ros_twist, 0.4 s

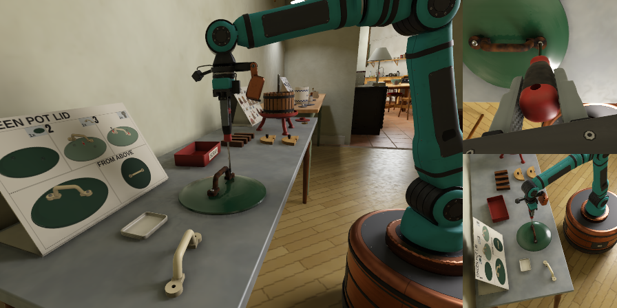R 729 -183 205, 0 0 -100, -42 -91 0, 31. Camera 924 527 319, -27 -92 -28, -96 29 -5

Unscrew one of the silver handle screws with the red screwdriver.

twist: {linear: {x: -0.002, y: -0.003, z: 0.026}, angular: {x: 0.00, y: 0.00, z: -0.73}}
gripper: {position: 0.022}
